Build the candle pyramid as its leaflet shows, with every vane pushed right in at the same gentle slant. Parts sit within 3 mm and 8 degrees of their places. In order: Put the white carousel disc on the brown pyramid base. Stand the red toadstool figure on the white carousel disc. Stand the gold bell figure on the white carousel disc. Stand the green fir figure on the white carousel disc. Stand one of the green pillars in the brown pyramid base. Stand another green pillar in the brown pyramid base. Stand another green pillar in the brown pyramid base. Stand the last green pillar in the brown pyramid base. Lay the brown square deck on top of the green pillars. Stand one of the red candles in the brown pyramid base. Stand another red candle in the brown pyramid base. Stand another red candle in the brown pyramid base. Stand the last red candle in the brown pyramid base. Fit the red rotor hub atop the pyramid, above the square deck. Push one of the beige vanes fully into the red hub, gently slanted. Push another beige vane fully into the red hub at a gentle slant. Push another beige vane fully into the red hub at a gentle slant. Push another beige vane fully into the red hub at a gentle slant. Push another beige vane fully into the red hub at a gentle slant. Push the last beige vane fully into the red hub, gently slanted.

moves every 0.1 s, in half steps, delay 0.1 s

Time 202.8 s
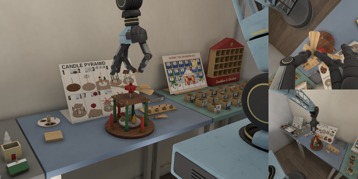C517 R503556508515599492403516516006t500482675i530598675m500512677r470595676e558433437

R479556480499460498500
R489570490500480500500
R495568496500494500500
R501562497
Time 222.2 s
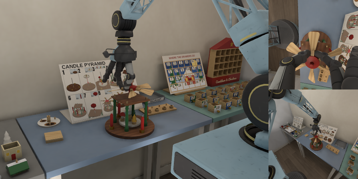C517 R491577516501599486443512582011t500480676i530623659m500514678r470623658e545443449

R499484503t500499500m500502500
R499454505t500501500i500501499m500503500r500501500
R499432510
R501430509m500502500r500501500
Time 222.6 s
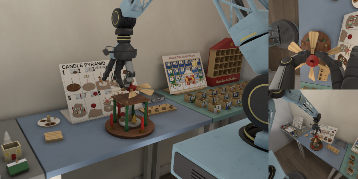C517 R490573516501599486443512582014t500478676i530623659m500516678r470624657e546442447

R500450507i500502498
R499476503
Ri500503497
hold
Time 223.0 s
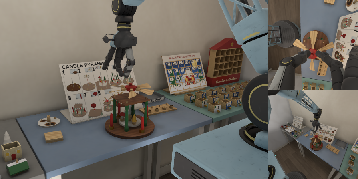C517 R490562518501599487443512582015t500479676i530622659m500518678r470625657e548440444

hold
R513490486503500501500t500497500i500504496m500504500
R523476468505500501500t500493500m500507500
R534462452507500500500t500490500m500510500
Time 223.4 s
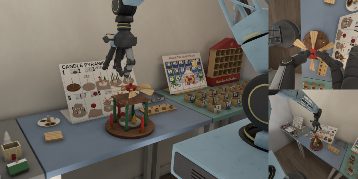C517 R491561517501599487443512582016t500479676i530622659m500518678r470625657e549439443

R541456444507500500500t500489500m500511500
R544456440507502500500t500488500m500512500
R545454439509502499500
R542454441509500499500
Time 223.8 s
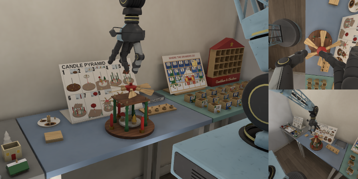C517 R501552504500600494444505583043t500466676i530622659m500532678r470625657e562427424

R541456444507500500500
R535464454505500501500
R526474466504500500500
R513486483
